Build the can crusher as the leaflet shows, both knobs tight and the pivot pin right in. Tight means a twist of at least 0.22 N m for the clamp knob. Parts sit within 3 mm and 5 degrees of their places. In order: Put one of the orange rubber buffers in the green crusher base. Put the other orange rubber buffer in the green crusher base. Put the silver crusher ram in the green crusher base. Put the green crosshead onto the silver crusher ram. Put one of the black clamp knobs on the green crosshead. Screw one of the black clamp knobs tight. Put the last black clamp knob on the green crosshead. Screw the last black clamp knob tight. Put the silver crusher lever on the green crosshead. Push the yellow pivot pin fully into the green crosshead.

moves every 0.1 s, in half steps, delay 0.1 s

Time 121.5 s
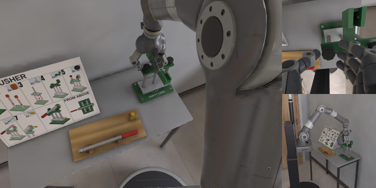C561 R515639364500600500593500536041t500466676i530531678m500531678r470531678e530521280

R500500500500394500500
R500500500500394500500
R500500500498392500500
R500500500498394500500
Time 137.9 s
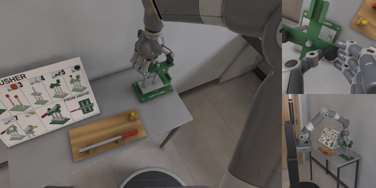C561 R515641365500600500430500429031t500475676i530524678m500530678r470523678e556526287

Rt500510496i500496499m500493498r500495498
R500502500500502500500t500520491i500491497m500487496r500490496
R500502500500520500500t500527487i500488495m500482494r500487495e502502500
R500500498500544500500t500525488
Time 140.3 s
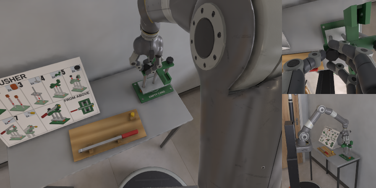C561 R512641364500600500600500509026t500482674i530506673m500531678r470505673e528522280

R509498505500610500500
R509498503500610500500
R510498500500610500500
R510498500500610500500
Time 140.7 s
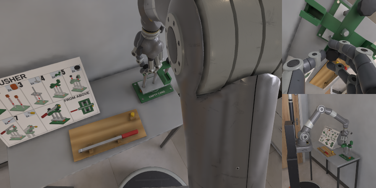C561 R513641365500600500574500433026t500482674i530506673m500531678r470505673e522523280

R510498498502598500500e479502495
R508498497502578500500
R507498495500552500500
R505498495500526500500
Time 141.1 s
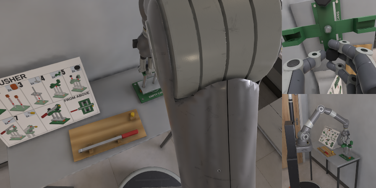C561 R514641366500600500519500402026t500481674i530506673m500531678r470505673e516524279

hold
hold
Rt500519492m500479494
Rt500507497m500492498
Rt500499500i500501500m500501500r500501500
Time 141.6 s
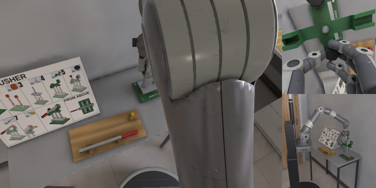C561 R514641366500600500513500401027t500481674i530506673m500531678r470505673e515524279

Rt500498500i500502500m500502500r500502500
Rt500498499i500504500m500504500r500504500
Rt500498499i500505500m500505500r500505500
Rt500489500i500519503m500510500r500520503
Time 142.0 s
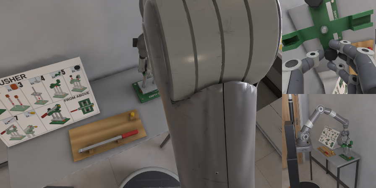C561 R514641365500600500512500401034t500477675i530509673m500534679r470507673e516524279

Rt500486501i500520505m500506500r500522505
Ri500517504m500501500r500519504
Rt500495501i500510502m500496500
R500498500m500494500r500505501
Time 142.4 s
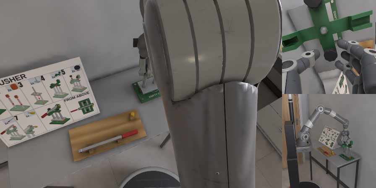C561 R514641365500600500512500401052t500465675i530529677m500540679r470529677e516524279

R500482500m500494500r500503501
R500462500
R500454500
R500458500i500501501
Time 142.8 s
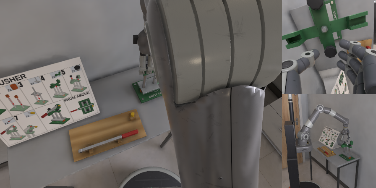C561 R514635365500600500512500401046t500464676i530532678m500534679r470533678e516523277

R500476500
R500490500i500501500
hold
hold
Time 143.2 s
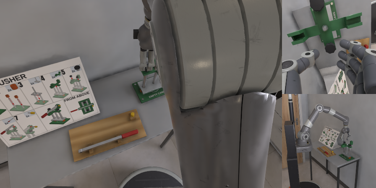C561 R514631365500600500512500401046t500464676i530533678m500533679r470533678e517521275

Rr500501500
Rt500493503i500511503m500507502r500512503
Rt500475506i500535503m500525504r500534505
Rt500458504i500571491m500540503r500565493
Rt500454498i500567484m500542498r500572479
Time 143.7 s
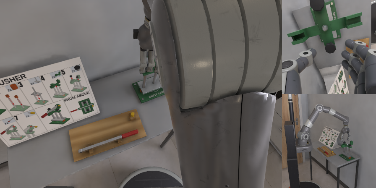C561 R514631365500600500512500401076t500450681i530557682m500549682r470557683e517521275

Rt500468496i500546482m500533495r500554476
Rt500482496i500519488
Rt500488496i500514489m500509498r500511491
Rt500494497i500505496
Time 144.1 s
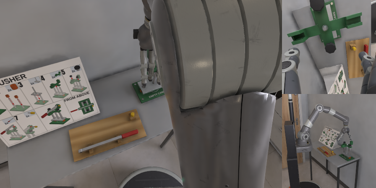C561 R514631365500600500512500401152t500412678i530616664m500589679r470622660e517521275

R500500498t500501499i500508493m500497500
R494496489500492500500t500511499m500488500
R486490474500482500500
R471500448500464500500t500510499m500490499
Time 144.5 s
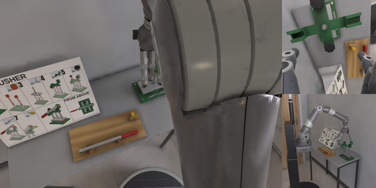C561 R513630364500600500516500401143t500415677i530622660m500582679r470624657e517520274

R459516426500446500500t500508499m500490499
R456526420500432500500t500507500m500489500
R457528424500422500500t500507500m500488500
R463530433502420500500t500507500m500488500
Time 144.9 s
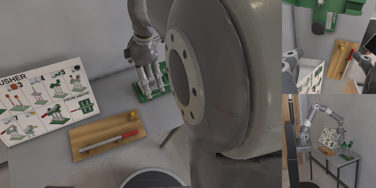C561 R505634348500600501557501418120t500425676i530622660m500569678r470624657e519514265

R468528440502420500500t500507500m500488500
R473524448500420500500t500508500m500488500
R474524454500420498500t500508499m500488500
R474524456500420498500t500509500m500488500
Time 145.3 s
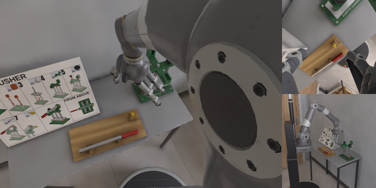C561 R498640335499600502595501468097t500433676i530622660m500554678r470624657e522511260

R474524456500420500500t500509500m500488500
R477522457502420500500t500510500m500488500
R479522457502420500500t500510500m500488500
R477524457502420498500t500510500m500488500
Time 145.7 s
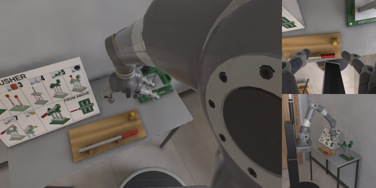C561 R492645326499600503595500530072t500443676i530622660m500539678r470624657e523510258

R477526457502420498500t500511500m500488500
R476526455502420498500t500511500m500495500
R474526454502420498500t500512500m500495500
R472530450502420498500t500512500
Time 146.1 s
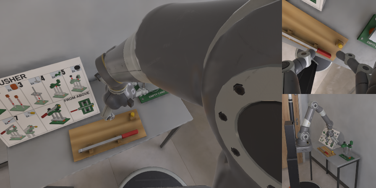C561 R487651316499600504560497580049t500456676i530622659m500528678r470624657e524509257

R471536446502420498500t500512500m500497500
R467544436502420498500t500513500
R462550431502422498500t500506498i500502498m500490497r500498502
R462556431502430498500t500503500i500503497m500499500r500501500
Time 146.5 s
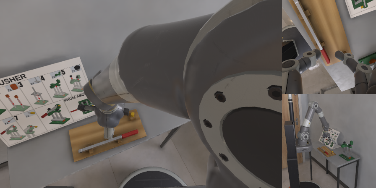C561 R480660303499600505501495600032t500469676i530622659m500525678r470624657e522510258

R465562437500442498500t500505499i500502498m500495499r500500501
R477554459500464500500t500512497i500499501m500487495r500494505
R491540485500484500500t500502500i500504496m500504501r500499500
R500520498r500503497
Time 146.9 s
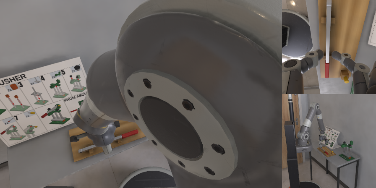C561 R473672292498600505464495593013t500477674i530620661m500514675r470620662e513515262

R502506500r500507494
Ri500505496m500504501
Ri500503497
R500500500i500503497
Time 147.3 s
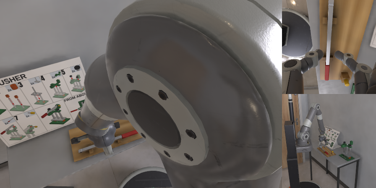C561 R474674292498600505464495593027t500474675i530623658m500524678r470624658e511516264

R500512502i500501499
R500526502
R502540502
R500550502
